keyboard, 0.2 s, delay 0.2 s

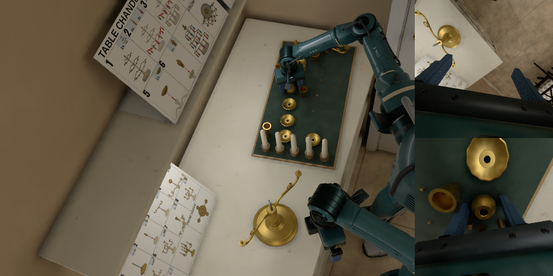R 10 1597 1110, 0 100 0, -99 0 -11, 58. L 52 1107 341, 0 100 0, 22 0 -98, 110. Base. Camera 1626, -18 85 49, 98 21 0

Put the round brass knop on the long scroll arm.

R> x40
